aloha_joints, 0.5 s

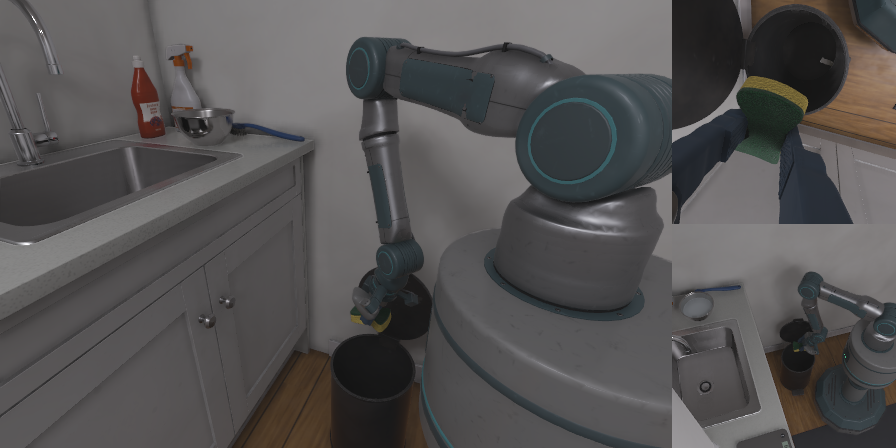R joints 14 76 126 -1 -46 -32, 425 -102 550, 38 -8 -92, -27 94 -19, 40. Torso joints 159. Camera -36 451 1163, 65 -62 -43, -69 -73 1
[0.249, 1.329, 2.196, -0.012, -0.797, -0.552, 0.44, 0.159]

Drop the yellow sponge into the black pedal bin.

[0.262, 1.641, 1.892, -0.007, -0.800, -0.572, 0.42, 0.159]
